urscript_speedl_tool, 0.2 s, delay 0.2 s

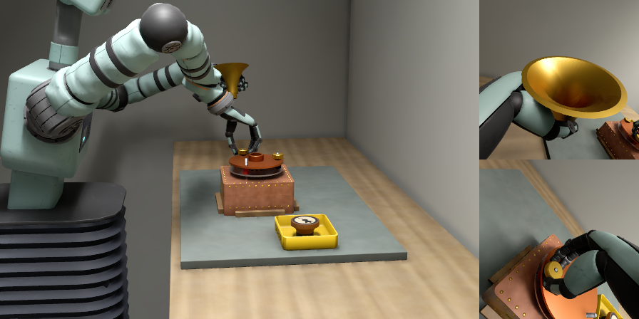R 3 383 1591, -1 100 0, 98 1 18, 20, tips 12 24 104, 20 57 105, 5 57 105. L -23 284 1969, 9 31 -95, -100 0 -9, 27, tips 13 -19 105, 20 -58 105, 5 -60 105. Base. Camera 1363, 0 25 97, 100 1 0

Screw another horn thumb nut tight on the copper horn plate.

speedl(in_tool([-0.002, 0.001, 0.004, -0.01, -0.01, 2.19]), a=5) # right
rq_move(240) # right
set_thumb([0.003, 0.021, -0.008]) # right
set_index([-0.002, -0.014, -0.005]) # right
set_middle([-0.004, -0.011, -0.005]) # right
speedl(in_tool([0.000, 0.000, 0.000, 0.00, 0.00, 0.00]), a=5) # left
rq_move(214) # left
set_thumb([0.000, 0.000, 0.000]) # left
set_index([0.000, 0.000, 0.000]) # left
set_middle([0.000, 0.000, 0.000]) # left
set_base([0.000, 0.000, 0.00])
